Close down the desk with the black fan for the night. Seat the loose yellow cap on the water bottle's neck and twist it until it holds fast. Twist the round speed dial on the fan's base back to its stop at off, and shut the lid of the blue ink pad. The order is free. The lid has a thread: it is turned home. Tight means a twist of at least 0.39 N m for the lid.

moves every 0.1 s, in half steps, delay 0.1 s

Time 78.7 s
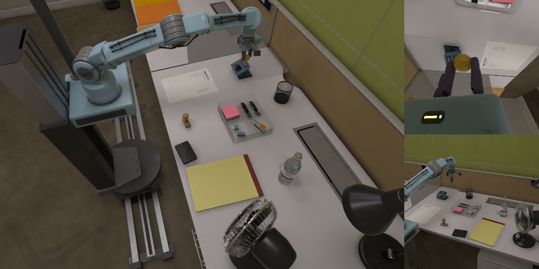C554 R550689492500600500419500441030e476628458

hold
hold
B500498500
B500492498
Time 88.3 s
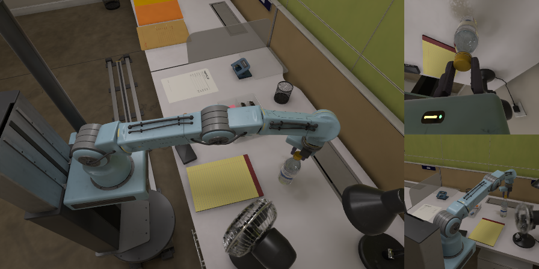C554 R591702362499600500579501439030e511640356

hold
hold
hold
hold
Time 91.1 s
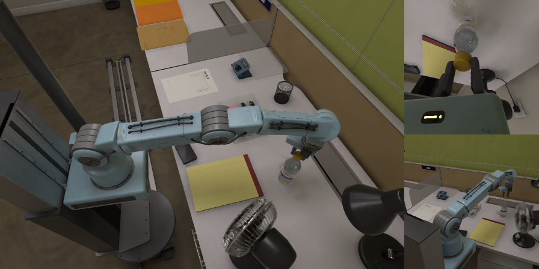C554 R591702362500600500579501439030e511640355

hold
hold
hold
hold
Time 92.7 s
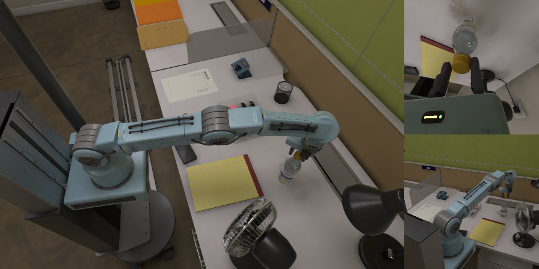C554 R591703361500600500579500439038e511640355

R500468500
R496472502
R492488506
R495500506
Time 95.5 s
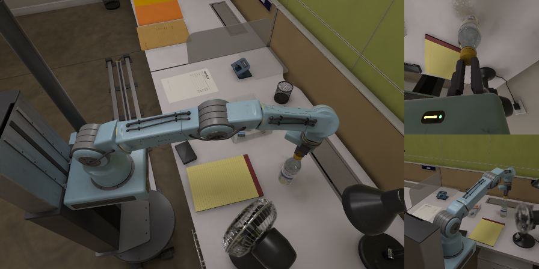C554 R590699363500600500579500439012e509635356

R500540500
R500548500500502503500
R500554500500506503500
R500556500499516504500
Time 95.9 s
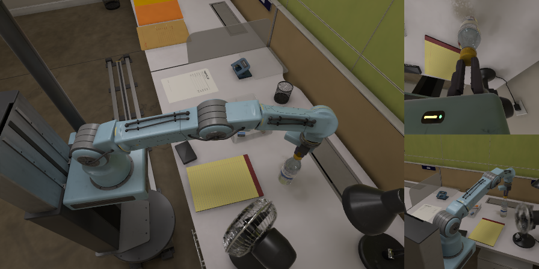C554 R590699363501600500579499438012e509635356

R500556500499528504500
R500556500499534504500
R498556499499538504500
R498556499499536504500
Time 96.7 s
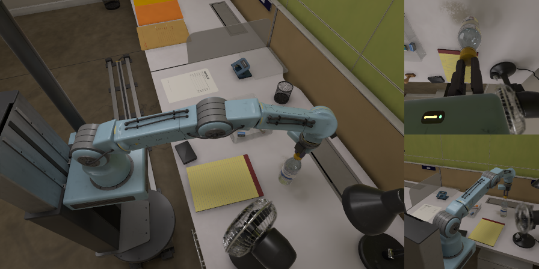C554 R589699363502600501551500414012e509634357

R500518500
R500504500
R500492500499502502500
R500484500
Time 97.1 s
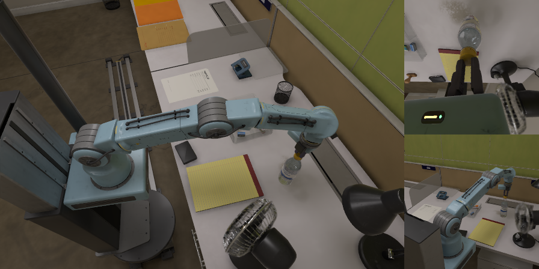C554 R589699363500600500550500413012e509634357

R500482500
R500490500
hold
R500500500
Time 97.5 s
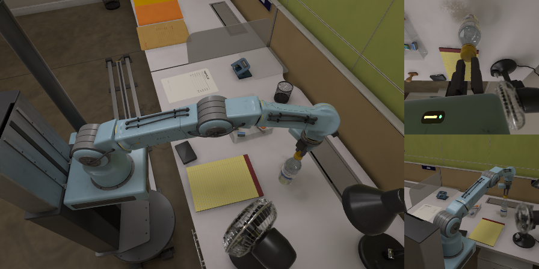C554 R589696363500600500549500413012e509633357

hold
hold
hold
hold
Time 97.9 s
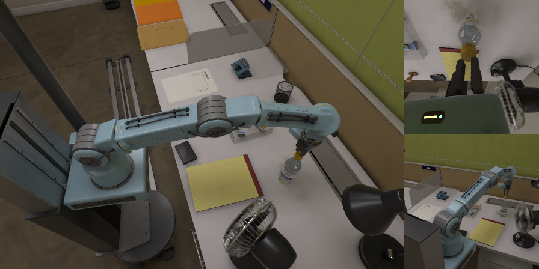C554 R589696363500600500549500413012e509632357

hold
hold
hold
hold
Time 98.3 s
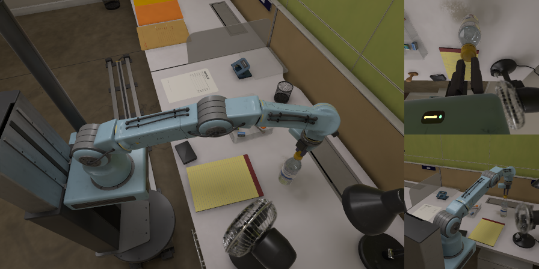C554 R589696363500600500549500413012e509633357

hold
hold
hold
hold
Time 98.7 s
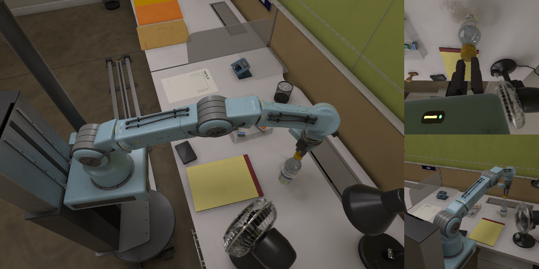C554 R589696363500600500549500413012e509633357

hold
hold
hold
hold
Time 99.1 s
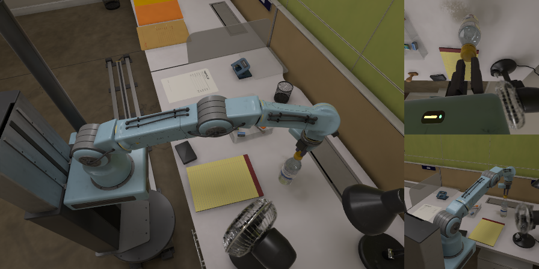C554 R589696363500600500549500413012e509633357

hold
hold
hold
hold
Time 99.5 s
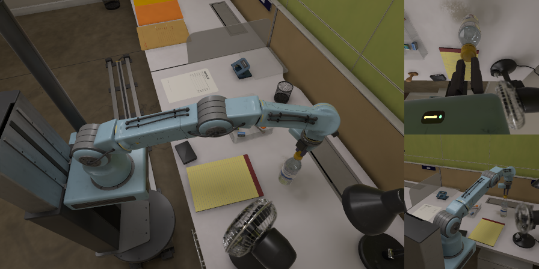C554 R589696363500600500549500413012e509633357

hold
hold
hold
hold
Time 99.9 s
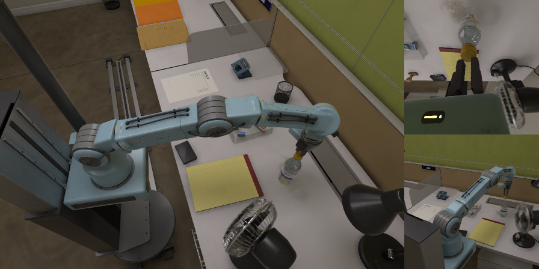C554 R589696363500600500549500413012e509633357

hold
hold
hold
hold
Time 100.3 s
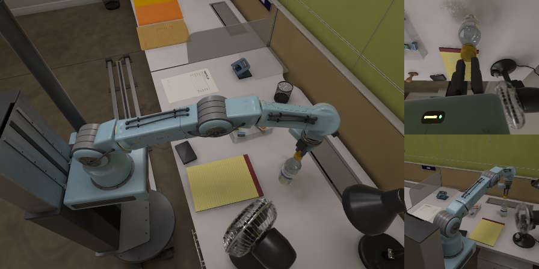C554 R589696363500600500549500413012e509633357

hold
hold
hold
hold
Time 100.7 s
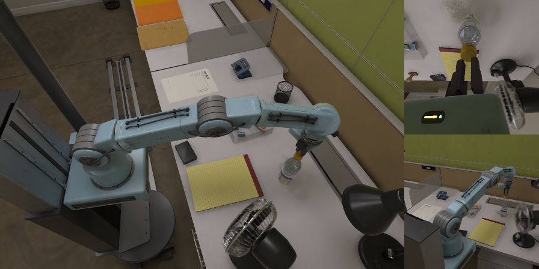C554 R589696363500600500549500413012e509633357

hold
hold
hold
hold
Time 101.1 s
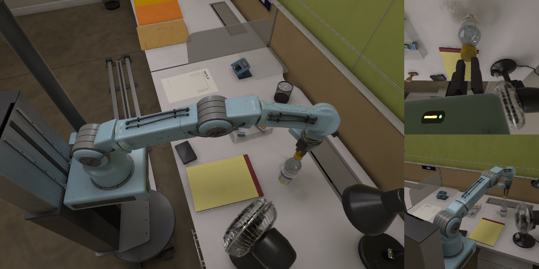C554 R589696363500600500549500413012e509633357

hold
R490488500500500500530
R474476500
R454472499
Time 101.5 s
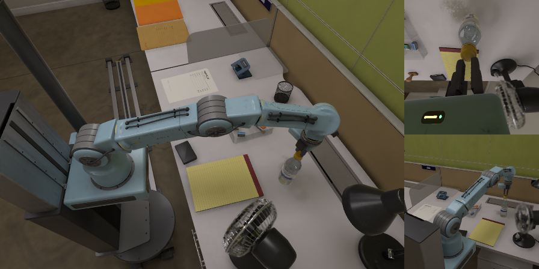C554 R589695363500600500549500413014e508631357

R439478499
R432484498496500499500e452412483
R427498491489500494500e448414494
R428512487483500489500e447422508
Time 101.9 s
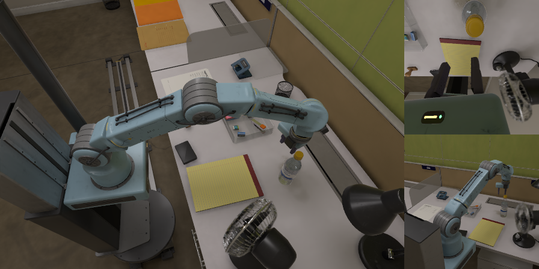C554 R576690362501600499549499413042e499612355

R429528483476500482500
R432546475465500476500
R439554473462500474500
R455542479470498480500e480488584
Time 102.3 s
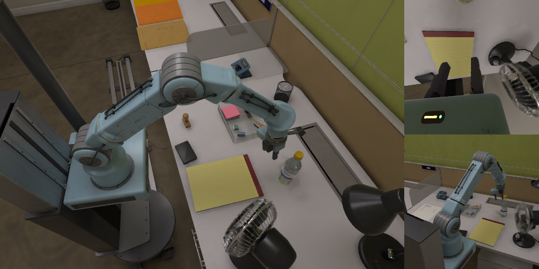C554 R561696357514597481547476415042e489598361

R467532483477498487500e486504592
R473528486482500490500e489518605
R473526488483500489500e488528612
R475524487482500488500e488536609
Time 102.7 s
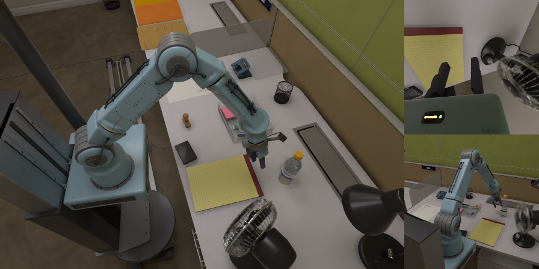C554 R553704353526590464544456422042e485598380

R468532479476496488500e489556618
R456546469466492490500
R449552461460488493500
R450554451456480506500
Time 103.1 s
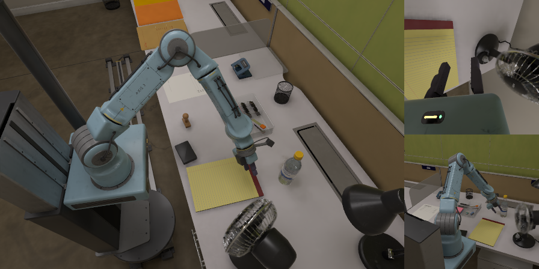C554 R546710349535579450541439432042e483610406

R459552443457474524500
R475546443465470539500
R486538447472470550500
R494528454477472553500
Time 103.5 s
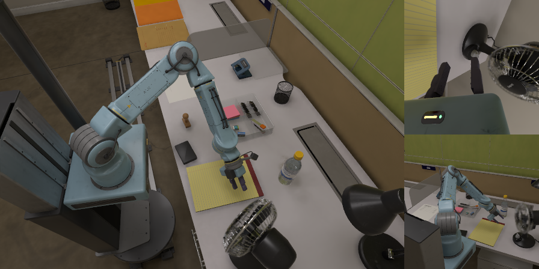C554 R538721338536567435561430462042e484633421

R497526456478472555500e534524468
R499524455478472555500e533528470
R498526449476470561500e535534467
R498528449477472559500e534534466
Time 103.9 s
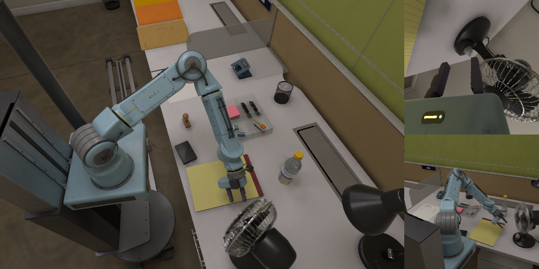C554 R537726328523566429588455487042e491638415

R499522457480474553500
R501516464483480543500
R500512474489486530500
R499508486494492516500
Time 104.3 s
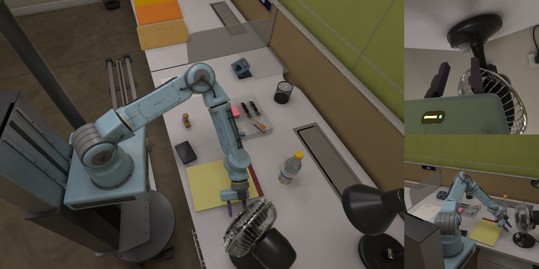C554 R537731318512561422599493509042e498644408

R500502497
hold
hold
hold
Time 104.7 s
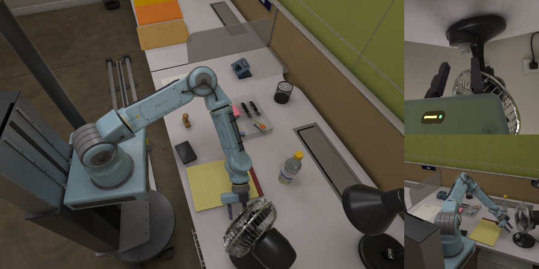C554 R537732317510560421599501513042e499646407

hold
hold
hold
hold
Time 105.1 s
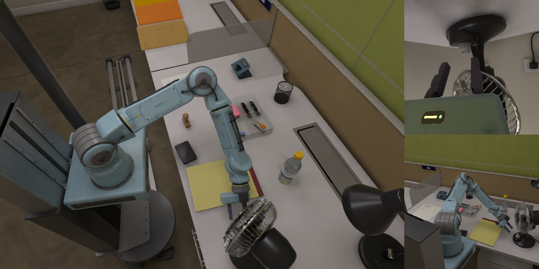C554 R537732317510560421599500513042e499646407

hold
hold
hold
hold
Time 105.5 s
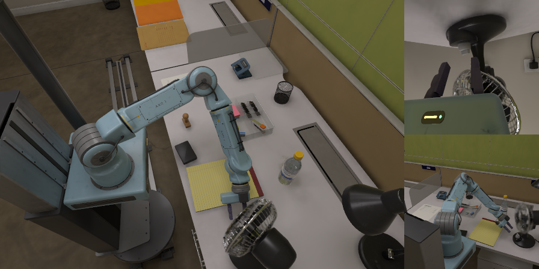C554 R537732317510560421599500513042e499646407

hold
hold
hold
hold
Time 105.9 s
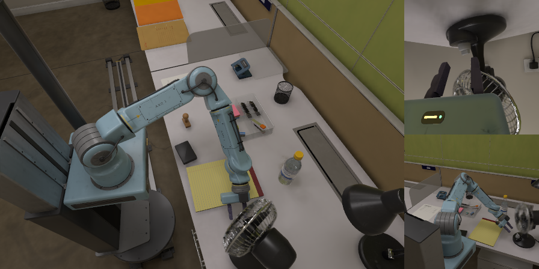C554 R537732317510560421599500513042e499646407

hold
hold
R500508490
R502518478
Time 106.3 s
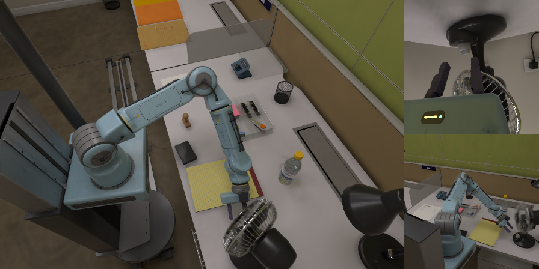C554 R537732317510560421599500513042e499646407

R502530466
R502536457
R501530454
R500520456
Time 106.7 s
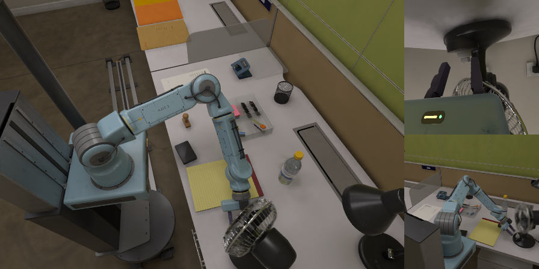C554 R537737310510560421599500513042e502652403

R499512463
R500506472
R501502486
hold
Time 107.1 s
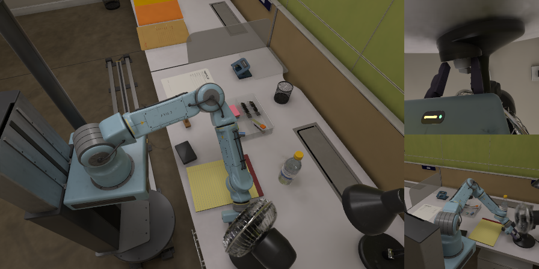C554 R537740302510560421599500513042e505656398

hold
hold
R500498497503500500483
hold
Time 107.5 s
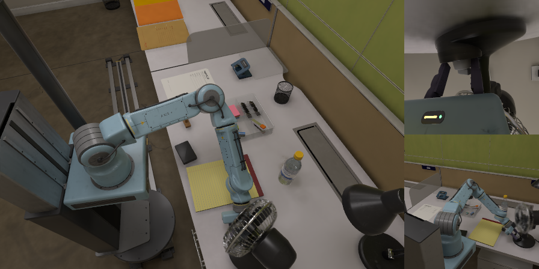C554 R538740302510559420599500513042e505657398

hold
hold
hold
R498500499503494500500
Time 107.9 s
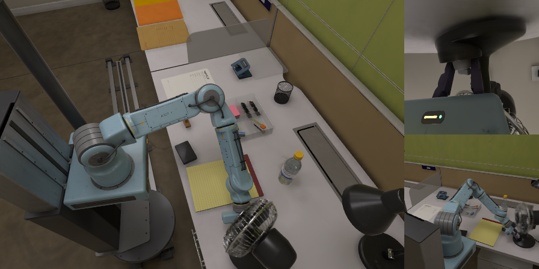C554 R538740302510560420599500513031e505657398

R497500500503482500490
R497500500503472500500
R499500502501464498500
R497500500501464498500
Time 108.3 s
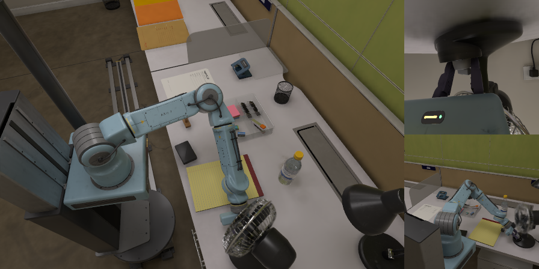C554 R537740302520560423597500525031e503661402

R497500500500464500500e477574538
R496500499498464499500
R496500499498464499500
R495500496498464499500
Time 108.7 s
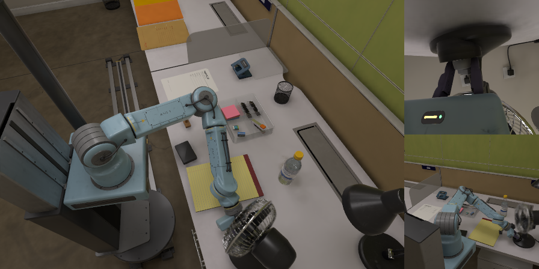C554 R537740304541561432586500552031e499675410

R495502496498464499500
R495502496498464499500
R495502496500464500500
R495502496500462500500e510532469
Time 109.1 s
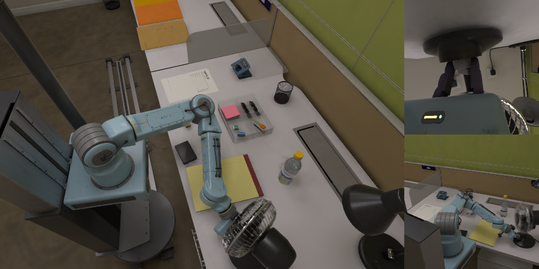C554 R537740305558560446568500573031e497685409

R495502496500462500500
R495500496501464498500
R495500496501464498500e521512453
R495500496500462497500
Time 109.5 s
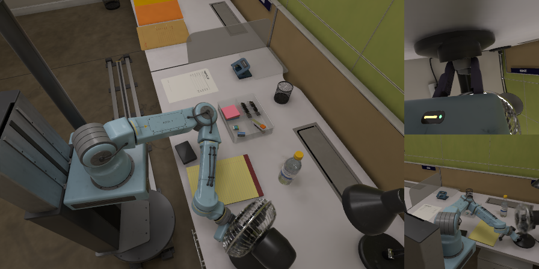C554 R536740306571561464545500590031e500689403

R495500496500462497500
R498500496501464498500e526494441
R498500496501464498500
R498500496501466498500
